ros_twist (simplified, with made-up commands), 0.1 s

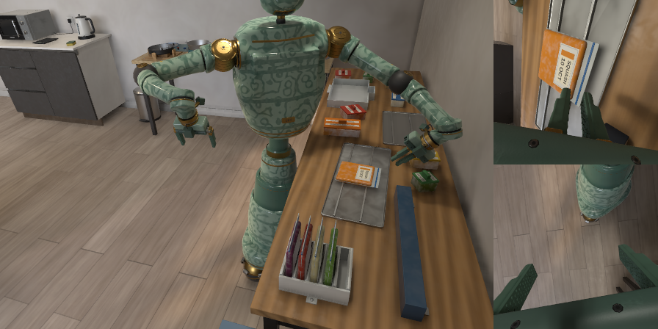R 294 -398 1094, -31 14 -94, 42 91 0, 110. L 454 332 975, -38 -55 -74, 42 61 -67, 16. Base. Camera 1391 -419 1702, -82 15 -55, 21 98 -6

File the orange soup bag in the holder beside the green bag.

right_twist: {linear: {x: 0.000, y: 0.000, z: 0.000}, angular: {x: 0.00, y: 0.00, z: 0.00}}
right_gripper: {position: 0.110}
left_twist: {linear: {x: -0.020, y: -0.043, z: -0.124}, angular: {x: -0.16, y: 0.12, z: -0.02}}
left_gripper: {position: 0.016}
cmd_vel: {linear: {x: 0.000, y: 0.000}, angular: {z: 0.00}}
